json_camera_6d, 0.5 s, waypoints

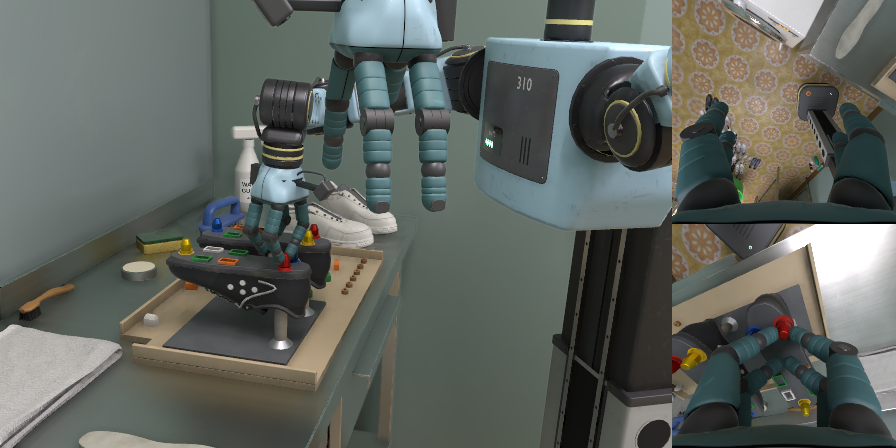R -92 38 1031, -10 94 32, -55 21 -80, 9, tips 18 -13 130, 19 12 131, -19 7 129, -19 -7 129. L 30 -39 494, -3 96 29, -23 -28 93, 112, tips 19 66 131, 19 -66 131, -19 -66 131, -19 66 131. Base. Camera 1413, 3 -96 -28
{"right": {"position": [-0.092, 0.038, 1.031], "rotation": [0.826, 0.259, -0.501, -0.555, 0.214, -0.804], "gripper": 0.009, "thumb": [0.018, -0.013, 0.130], "index": [0.019, 0.012, 0.131], "middle": [-0.019, 0.007, 0.129], "ring": [-0.019, -0.007, 0.129]}, "left": {"position": [0.030, -0.039, 0.494], "rotation": [-0.972, 0.035, -0.231, -0.231, -0.285, 0.930], "gripper": 0.112, "thumb": [0.019, 0.066, 0.131], "index": [0.019, -0.066, 0.131], "middle": [-0.019, -0.066, 0.131], "ring": [-0.019, 0.066, 0.131]}, "base": [0.000, 0.000, 0.000]}

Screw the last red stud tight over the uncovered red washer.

{"right": {"position": [-0.087, 0.038, 1.037], "rotation": [0.546, 0.337, -0.767, -0.834, 0.133, -0.536], "gripper": 0.000, "thumb": [0.019, -0.008, 0.129], "index": [0.019, 0.005, 0.127], "middle": [-0.019, 0.005, 0.128], "ring": [-0.019, -0.005, 0.128]}, "left": {"position": [0.030, -0.039, 0.494], "rotation": [-0.972, 0.035, -0.231, -0.231, -0.284, 0.931], "gripper": 0.112, "thumb": [0.019, 0.066, 0.131], "index": [0.019, -0.066, 0.131], "middle": [-0.019, -0.066, 0.131], "ring": [-0.019, 0.066, 0.131]}, "base": [0.000, 0.000, 0.000]}
